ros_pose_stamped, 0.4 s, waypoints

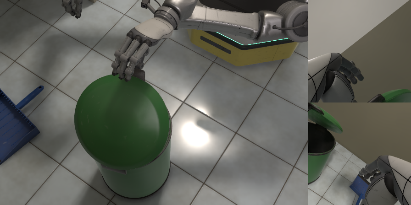R 617 -271 495, 0 0 -100, 100 0 0, 104, tips 9 -10 133, 25 112 135, 7 113 135, -11 113 131. L 779 -11 545, 78 3 -63, -63 -3 -78, 63, tips 12 -8 132, 25 -86 135, 6 -88 135, -12 -94 132. Camera 1123 328 1264, -38 -29 -88, -57 82 -2
right_pose: {position: {x: 0.6167, y: -0.2713, z: 0.4950}, orientation: {x: -0.707, y: -0.707, z: 0.000, w: 0.001}}
right_gripper: {position: 0.1037}
right_thumb: {thumb_x: 0.0088, thumb_y: -0.0099, thumb_z: 0.1331}
right_index: {index_x: 0.0249, index_y: 0.1122, index_z: 0.1349}
right_middle: {middle_x: 0.0065, middle_y: 0.1127, middle_z: 0.1354}
right_ring: {ring_x: -0.0114, ring_y: 0.1131, ring_z: 0.1314}
left_pose: {position: {x: 0.7789, y: -0.0107, z: 0.5455}, orientation: {x: -0.650, y: 0.625, z: -0.301, w: 0.310}}
left_gripper: {position: 0.0625}
left_thumb: {thumb_x: 0.0118, thumb_y: -0.0082, thumb_z: 0.1323}
left_index: {index_x: 0.0254, index_y: -0.0857, index_z: 0.1354}
left_middle: {middle_x: 0.0059, middle_y: -0.0882, middle_z: 0.1349}
left_ring: {ring_x: -0.0117, ring_y: -0.0937, ring_z: 0.1315}

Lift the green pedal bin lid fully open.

right_pose: {position: {x: 0.6165, y: -0.2714, z: 0.4950}, orientation: {x: -0.707, y: -0.707, z: 0.000, w: 0.000}}
left_pose: {position: {x: 0.8639, y: 0.0210, z: 0.5875}, orientation: {x: -0.680, y: 0.625, z: -0.261, w: 0.280}}
left_gripper: {position: 0.0607}
left_thumb: {thumb_x: 0.0124, thumb_y: -0.0112, thumb_z: 0.1327}
left_index: {index_x: 0.0244, index_y: -0.0857, index_z: 0.1354}
left_middle: {middle_x: 0.0061, middle_y: -0.0891, middle_z: 0.1352}
left_ring: {ring_x: -0.0115, ring_y: -0.0915, ring_z: 0.1315}
